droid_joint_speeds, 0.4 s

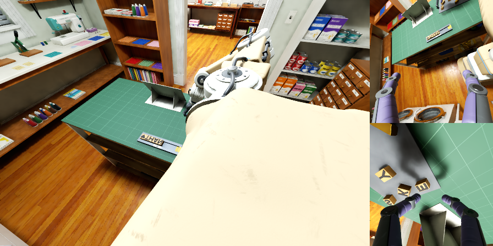R joints 79 104 -118 113 -41 -29 46, 191 -611 937, 20 -28 -94, 72 69 -5, 44, tips 0 -31 146, 0 30 147. L joints 112 33 -72 142 -66 4 -169, 288 44 1252, 25 -58 -77, -88 19 -43, 126, tips 0 75 146, 0 -74 147. Torso joints 641. Base. Head -70 50. Camera 40 -75 1506, 22 -60 -77, -94 -34 0

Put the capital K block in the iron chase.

[-0.07, 0.03, -0.17, -0.61, 0.35, 0.42, 0.11, 0.65, 0.000, 0.000, 0.000, 0.000, 0.000, 0.000, 0.00, 0.01, 0.00, 0.00, 0.00, 0.00, -0.01, 0.00, 0.000, 0.000, 0.000, 0.000, 0.000, 0.000, -0.001, 0.000, 0.000, 0.000, 0.00, 0.00]
